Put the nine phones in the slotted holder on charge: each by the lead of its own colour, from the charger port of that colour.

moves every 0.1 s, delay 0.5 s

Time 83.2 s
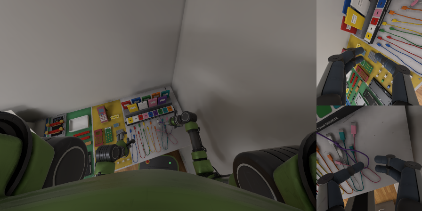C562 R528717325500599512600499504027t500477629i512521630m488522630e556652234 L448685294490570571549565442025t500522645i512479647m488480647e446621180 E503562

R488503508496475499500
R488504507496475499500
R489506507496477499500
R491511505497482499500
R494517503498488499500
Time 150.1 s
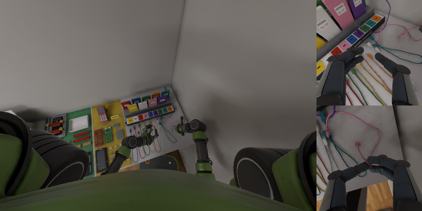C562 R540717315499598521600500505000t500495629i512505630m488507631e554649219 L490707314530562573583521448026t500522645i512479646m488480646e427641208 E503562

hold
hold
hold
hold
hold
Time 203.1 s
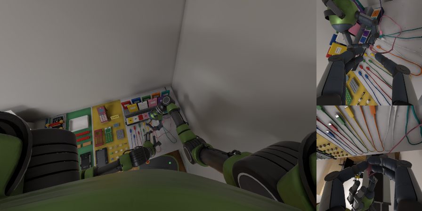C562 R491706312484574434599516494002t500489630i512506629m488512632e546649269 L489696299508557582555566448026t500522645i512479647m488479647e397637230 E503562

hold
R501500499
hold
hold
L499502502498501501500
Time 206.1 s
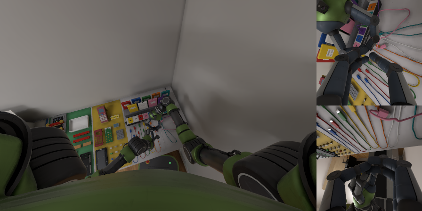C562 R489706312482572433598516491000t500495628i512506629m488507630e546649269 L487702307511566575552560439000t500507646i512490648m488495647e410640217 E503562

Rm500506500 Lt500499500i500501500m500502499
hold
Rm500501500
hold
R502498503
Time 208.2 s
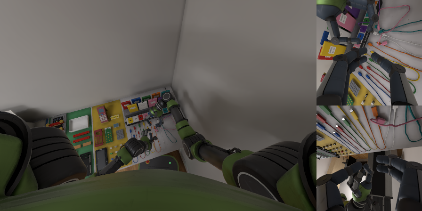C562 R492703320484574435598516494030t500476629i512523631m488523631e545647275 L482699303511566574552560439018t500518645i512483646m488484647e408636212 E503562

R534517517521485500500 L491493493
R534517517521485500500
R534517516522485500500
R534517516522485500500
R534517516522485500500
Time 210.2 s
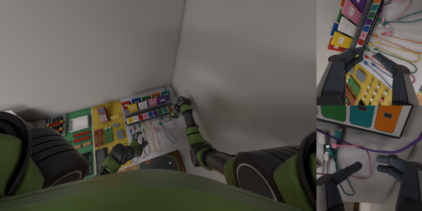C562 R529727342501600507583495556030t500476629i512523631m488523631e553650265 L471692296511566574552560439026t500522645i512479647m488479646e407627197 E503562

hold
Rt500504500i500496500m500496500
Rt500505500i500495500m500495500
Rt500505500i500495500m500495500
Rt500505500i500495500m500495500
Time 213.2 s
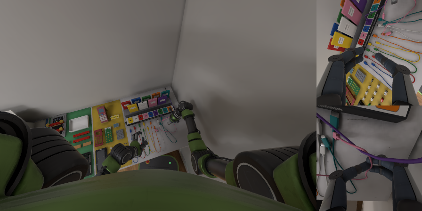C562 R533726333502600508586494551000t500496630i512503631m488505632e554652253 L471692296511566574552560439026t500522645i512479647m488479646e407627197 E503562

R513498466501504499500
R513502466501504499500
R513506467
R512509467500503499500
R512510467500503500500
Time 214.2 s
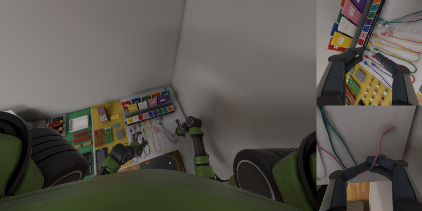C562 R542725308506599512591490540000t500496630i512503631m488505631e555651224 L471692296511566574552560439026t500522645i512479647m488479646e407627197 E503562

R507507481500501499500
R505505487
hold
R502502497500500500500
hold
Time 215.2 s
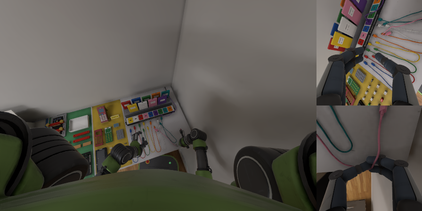C562 R547731293506599512592490537000t500496630i512503631m488505631e552647212 L471692297511566574552560439026t500522645i512479647m488479646e407627197 E503562

R500500501 L500500501
hold
L500500501
hold
hold
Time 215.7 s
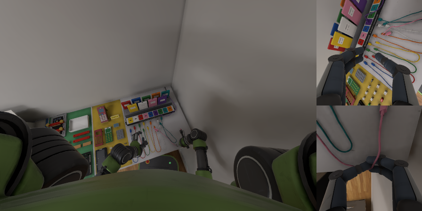C562 R547731293506599512592490537000t500496630i512503631m488505631e552647212 L471692297511566574552560439026t500522645i512479647m488479646e407627197 E503562

hold
hold
Rt500502499i500499500m500498500 L500500500
Rt500487506i500514506m500512506
Rt500470509i500531509m500528509
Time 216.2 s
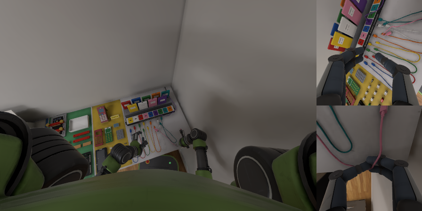C562 R547731293506599512592490537000t500496630i512503631m488505631e552647212 L471692297511566574552560439026t500522645i512479647m488479646e408627197 E503562

Rt500465509i500530509m500534508
Rt500473505i500527505
hold
R500498500
R500494501
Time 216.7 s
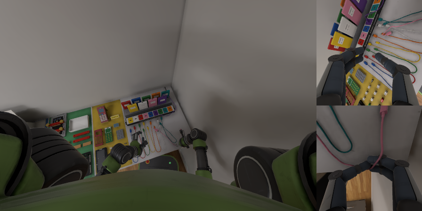C562 R547731293506599512592490537011t500486635i512513636m488514636e552647212 L471692297511566574552560439026t500522645i512479647m488479646e408627197 E503562

R500486501
R500477502
R496472505500499501500
R490471509501498501500
R481475515501496503500t500508489i500492489m500492490
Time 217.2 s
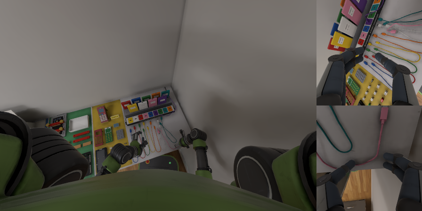C562 R547730293506599512592490537063t500459640i512539641m488539641e552647212 L471692297511566574552560439026t500522645i512479647m488479646e408627197 E503562

R471481522501493504500t500512489i500488489m500488490
R463486527502491505500t500512491i500489491m500489491
R458489530502490506500t500510497i500490497m500491497
R455490531502489506500t500503499i500497499m500498499
R454490532502489506500t500503500i500497500m500497500
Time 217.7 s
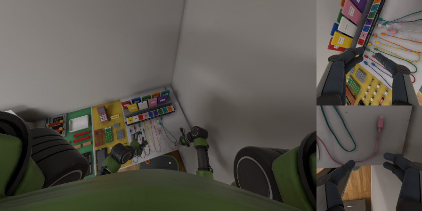C562 R545721296505599513592490538061t500460639i512538640m488538639e553647211 L471692297511566574552560439026t500522645i512479647m488479646e408627197 E503562

R455490531502489506500t500502499i500499499
R456491530502489506500t500505498i500497499m500497499
R461492527502490506500t500501500i500499500m500499500
R468494522501492505500t500503499i500498500m500498499
R478496515501495504500t500500501i500500501m500499500
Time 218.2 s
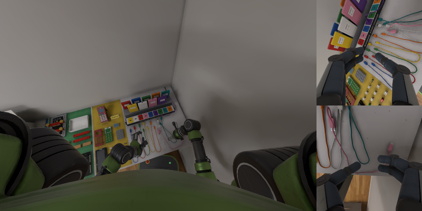C562 R529716307497599515587495550035t500473630i512525631m488526631e558650223 L471692297511566574552560439026t500522645i512479647m488479646e408627197 E503562

Ri500499500
Rt500499501
R499499500
hold
hold
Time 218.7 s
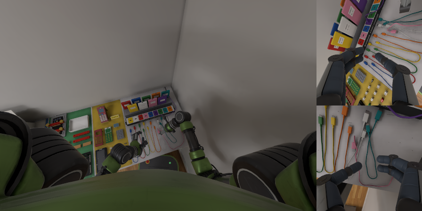C562 R515714317489598516580499560029t500477629i512523630m488523630e557652235 L471692297511566574552560439026t500522645i512479647m488479646e408627196 E503562

hold
R496505498498501499500
R491510496496503497500
R484516494494505496500
R481521492493506495500
R481523493494506495500
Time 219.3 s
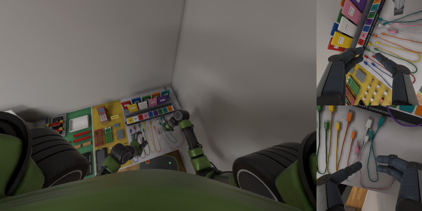C562 R514713318487598517580500561030t500476630i512523630m488523630e557652236 L471692297511566574552560439026t500522645i512479647m488479646e408627197 E503562

R484525493495505496500
R490526495
R495525497498501499500
R498523499
R500520499
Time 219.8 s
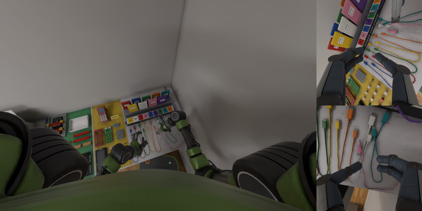C562 R509718316492599511582500557030t500476630i512523630m488523630e557653240 L471692297511566574552560439026t500522645i512479647m488479646e408627197 E503562

hold
R501507499
hold
Rt500504500i500496500m500496500
Rt500505500i500495500m500495500
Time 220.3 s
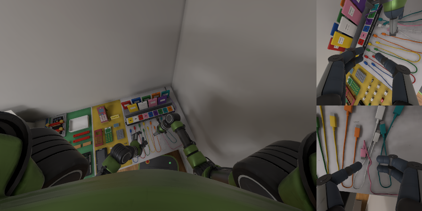C562 R506728315496600507584500554030t500476630i512523630m488523630e556653243 L471692297511566574552560439026t500522645i512479647m488479646e408627197 E503562

R500500500t500505500
Rt500505500i500495500m500495500
Rt500505500i500495500m500495500
Rt500505500i500495500
Rt500505500i500495500m500495500
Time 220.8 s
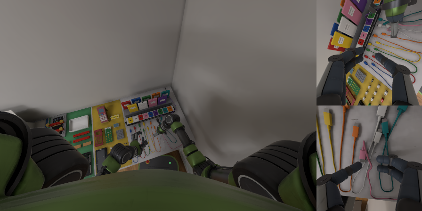C562 R506730314495600507584500554027t500478630i512521630m488522630e556653243 L471692297511566574552560439026t500522645i512479647m488479646e408627197 E503562

Rt500505500i500495500m500495500
Rt500505500i500495500
Rt500505500i500495500m500495500
Rt500505500i500495500m500495500
Rt500505500i500495500m500495500
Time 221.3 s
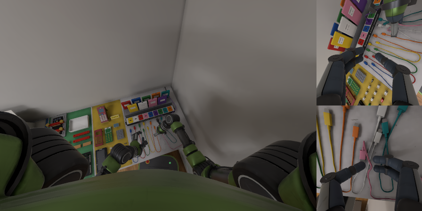C562 R506730315495600507584500554012t500485630i512514630m488515630e555653243 L471692297511566574552560439026t500522645i512479647m488479646e408627197 E503562

Ri500496500m500495500
Rt500502499i500499500m500499500
Rt500504498i500497499m500498499
R500496500m500498499
R500492501501500501500
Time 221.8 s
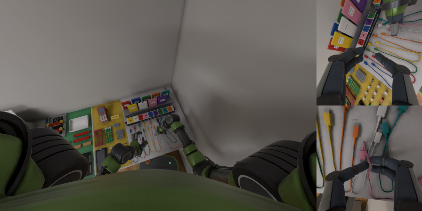C562 R506730315495600507584500554000t500492630i512508630m488508630e555653243 L471692297511566574552560439026t500522645i512479647m488479646e408627197 E503562

R499485502502500501500
R498479504503500502500t500503498m500498499
R498475505503501502500
R498472506504501502500
R500470508504502503500
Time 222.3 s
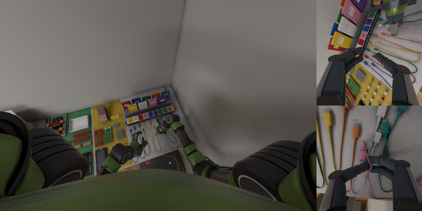C562 R506730315495600508584500554000t500496629i512505630m488505630e556653243 L471692297511566574552560439026t500522645i512479647m488479646e408627197 E503562

R501468511505503503500
R503467513506505504500
R504467515506506504500
R508471517506506503500
R512477521505506503500
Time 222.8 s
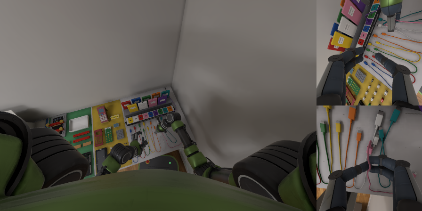C562 R505721317493599512585500553000t500496629i512505630m488505630e556653241 L471692297511566574552560439026t500522645i512479647m488479646e408627197 E503562

R517485525503506502500
R522491529502506501500
R526496532501505500500
R527499532500505500500
R526502529500505499500
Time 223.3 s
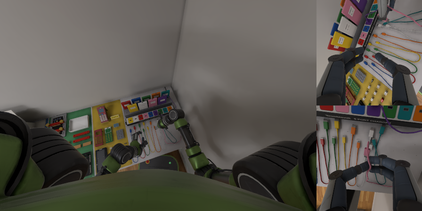C562 R507709323489597520588500547000t500496629i512505630m488505630e557653239 L471692297511566574552560439026t500522645i512479647m488479646e408627197 E503562

R522505525499504499500
R517511517499503499500
R512516510498502499500
R508520502498501499500
R506521497498500499500
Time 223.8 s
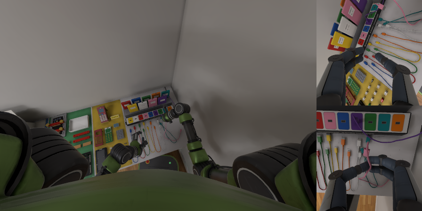C562 R516707335490597522591500541000t500496629i512505630m488505630e555653245 L471692297511566574552560439026t500522645i512479647m488479646e408627196 E503562

R506519492497500498500
R507517487497500498500
R508516484497500498500
R508515482497500499500
R508515481496500499500
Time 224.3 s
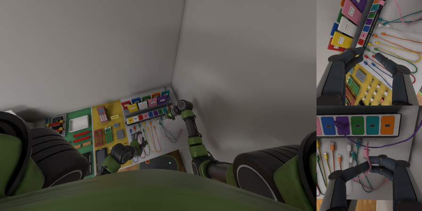C562 R521713339492598520592500538000t500496629i512505630m488505630e554653249 L471692297511566574552560439026t500522645i512479647m488479646e408627196 E503562

R508514480496500499500
R509514480496500498500
R509513480497500498500
R509513480497500498500
R509513479497500499500
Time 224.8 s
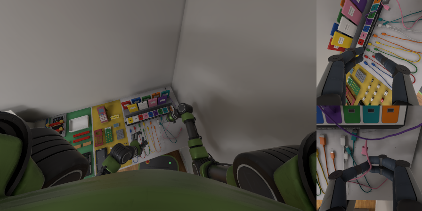C562 R523719333494599516592500538000t500496629i512505630m488505630e555653247 L471692297511566574552560439026t500522645i512479647m488479646e408627196 E503562

R508513480497500499500
R508513480497500499500
R508513480497500499500
R508512481497500499500
R507510484
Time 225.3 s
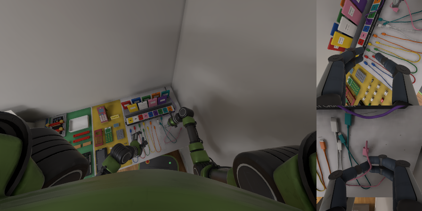C562 R527725326496599511592500538000t500496629i512505630m488505630e555653242 L471692297511566574552560439026t500522645i512479647m488479646e408627196 E503562

R505508488t500502499
Rt500494503i500506503m500506503
R502502497t500477510i500522509m500522509
Rt500466510i500530511m500527509
Rt500468508i500530508m500530508
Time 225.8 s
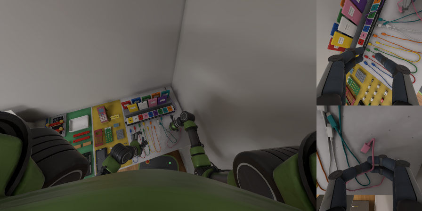C562 R529729318497600507592500538000t500496629i512505630m488505630e556653238 L471692297511566574552560439026t500522645i512479647m488479646e408627197 E503562

Rt500480503
R500499499m500511502
R500496499
R500491499
R500483501
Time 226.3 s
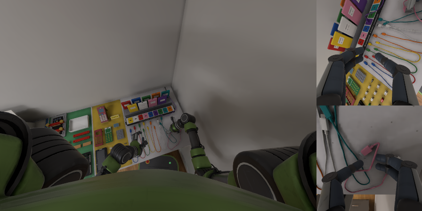C562 R530731317497600507592500538045t500467639i512530641m488529639e556652237 L471692297511566574552560439026t500522645i512479647m488479646e408627197 E503562

R499478503t500504494i500496494m500496494
R496478508499500499500t500512489i500489489m500489489
R493482514t500512490i500489490m500489490
R489488521t500511494i500490494m500490494
R487494525499500500500t500509498i500491498m500491498
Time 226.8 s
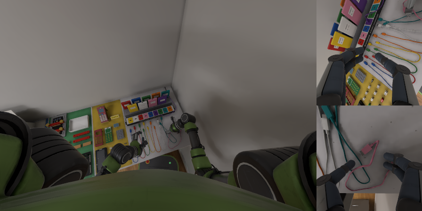C562 R530729317497600507592500538064t500459640i512540641m488540641e556652236 L471692297511566574552560439026t500522645i512479647m488479646e408627197 E503562

R488498523499500500500t500512499i500487499m500487499
R491499519499500500500t500507500i500494500m500494500
R494499511t500503499i500498499m500498499
Rt500502500i500497500m500497500
Rt500501500i500499500m500499500
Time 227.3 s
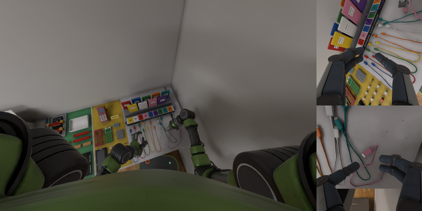C562 R527722322498600506592500538036t500473630i512526631m488526631e555653241 L471692297511566574552560439026t500522645i512479647m488479646e408627197 E503562

R500500500t500503499i500497499m500497499
Rt500503500i500497500m500497500
Rt500501500i500499500m500499500
Rt500502499i500498500m500498500
Rt500501500i500499500m500499500
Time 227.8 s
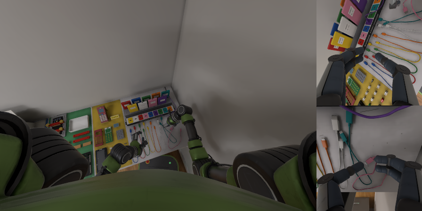C562 R525722327498600505592500538020t500481629i512518630m488518630e555653247 L471692297511566574552560439026t500522645i512479647m488479646e408627196 E503562

R501500499501498499500t500501501i500498501m500498501
R501500498503495499500t500501500i500499500m500499500
R500500497506489497500t500499500i500500501m500501500
R500501497508485496500t500500501i500499500m500499500
R500501497510481495500t500500501
R500501496510479495500
R500502496510477495500
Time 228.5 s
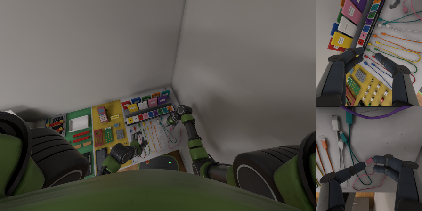C562 R525722327498600506592499540014t500484629i512515631m488515631e555653247 L471692297511566574552560439026t500522645i512479647m488479646e408627196 E503562

R500502496510477495500
R500502496510476495500
R501502496509476495500
R501502495508476495500
R501502496507476495500
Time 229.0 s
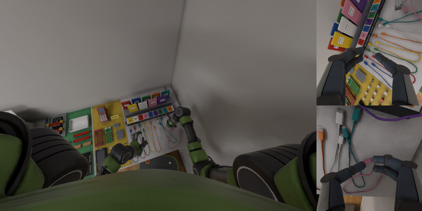C562 R525723326502598518579488560013t500484630i512514631m488514631e555653243 L471692297511566574552560439026t500522645i512479647m488479646e408627197 E503562

R501502496507476495500
R500502496507475494500
R501502496506475494500
R501502496505475494500
R501502496504475495500
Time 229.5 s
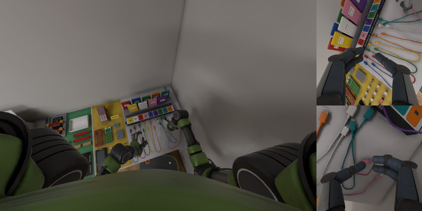C562 R525724325500596530556475579013t500484630i512514631m488514631e556653240 L471692297511566574552560439026t500522645i512479647m488479646e408627197 E503562

R501502497504475495500
R501502497504475495500
R501502497503475495500
R500502497502475495500
R500501497501475495500
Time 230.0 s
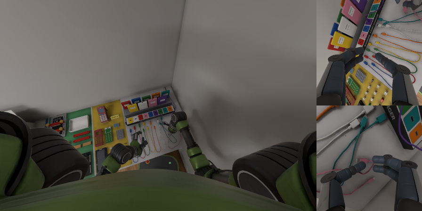C562 R525724324496593537525465590013t500484630i512514631m488514631e557653238 L471692297511566574552560439026t500522645i512479647m488479646e408627197 E503562

R501501497501475494500
R501502497500475494500
R501502497499475494500
R501502497498475494500
R501502497498475494500
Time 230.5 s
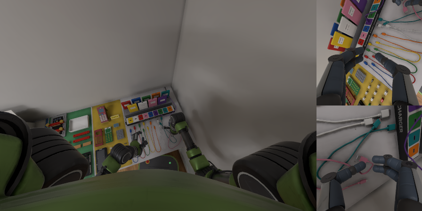C562 R525725323490592538491461592013t500484630i512514631m488514631e557653238 L471692297511566574552560439026t500522645i512479647m488479646e408627197 E503562

R501502497498475494500
R501502497497475494500
R500501498496475494500
R500501498495475494500
R500501498494476494500
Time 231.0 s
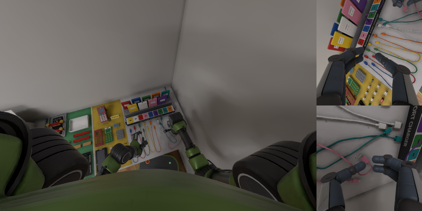C562 R525726322485593533459464584013t500484630i512514631m488514631e557653239 L471692297511566574552560439026t500522645i512479647m488479646e408627197 E503562

R501501498493477493500
R501502498493478493500
R500501499494482495500
R500501499496486496500
hold
